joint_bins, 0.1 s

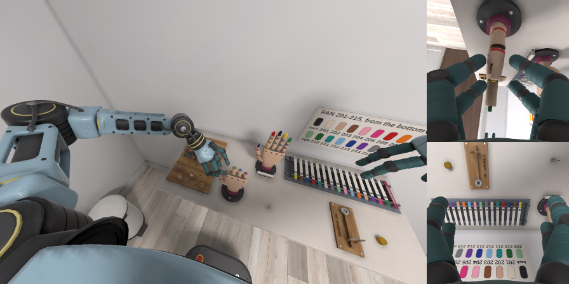R joints 114 72 -94 109 103 -106 -51, 419 -329 316, 0 0 -100, 0 100 0, 112, tips 19 -66 131, 19 66 131, -19 66 131, -19 -66 131. L joints 91 61 -106 119 -71 46 52, 402 87 152, -1 -62 -79, 99 8 -8, 26, tips 19 20 131, 19 -21 131, -19 -22 131, -19 23 131. Torso joints 719. Base. Camera 127 25 617, 63 22 -75, 33 -94 0

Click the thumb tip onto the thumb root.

128 128 128 128 128 128 128 255 128 128 128 128 128 128 128 128 128 128 128 128 129 129 129 129 129 128 128 58 128 128 128 128 128 128 128 128 128 128 128 128 128 128 128 128
